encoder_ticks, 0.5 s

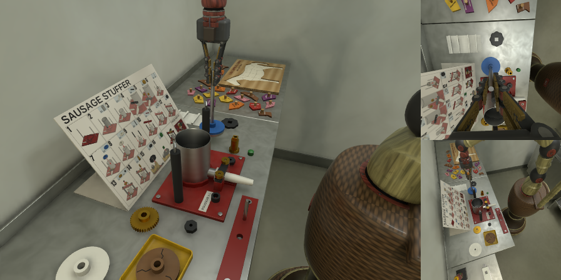R joints 4 9 29 82 0 60 -110, 616 -41 253, -1 0 -100, -96 -27 1, 12. Torso joints 261. Camera 185 618 560, 45 -68 -58, -83 -56 2
2094,2150,2374,2984,2048,2736,797,12,261

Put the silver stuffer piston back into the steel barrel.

2080,2126,2292,2927,2048,2896,811,7,261
